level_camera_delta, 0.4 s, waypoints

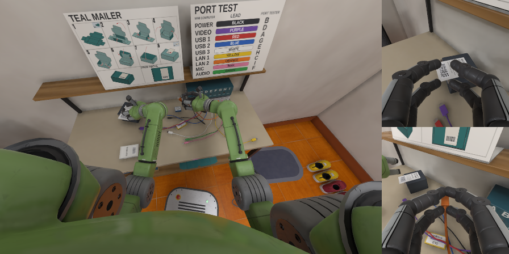R -35 502 485, -74 34 58, 62 0 79, 0, tips 18 -4 146, 18 5 146, -18 8 147, -18 -9 148. L -340 545 443, -78 47 41, 47 0 88, 13, tips 18 15 146, 18 -14 147, -18 -14 147, -18 15 147. Base. Camera 732, 0 85 52, 100 0 0

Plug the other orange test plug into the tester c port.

R569528541500550500500t500528481i500459468m500457467r500544467 L500500500500500500499t500500501i500500500m500500500r500500500 B500500500
